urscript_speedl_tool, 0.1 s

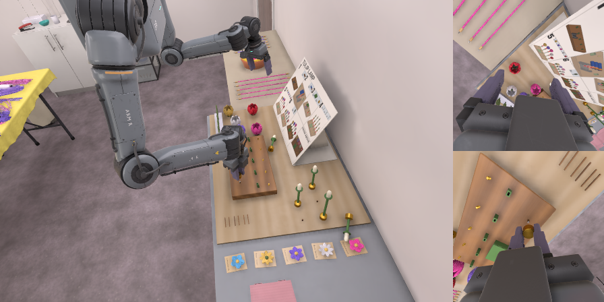R -65 831 661, 0 100 0, -65 0 -76, 23. L 70 665 1135, 17 99 3, 68 -10 -73, 94. Base. Camera 928, -10 72 69, 99 13 0

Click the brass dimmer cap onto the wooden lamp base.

speedl(in_tool([0.004, 0.001, 0.059, 0.00, 0.00, 0.00]), a=5) # right
rq_move(255) # right
speedl(in_tool([0.000, 0.000, 0.000, 0.00, 0.00, 0.00]), a=5) # left
rq_move(0) # left
set_base([0.000, 0.000, 0.00])
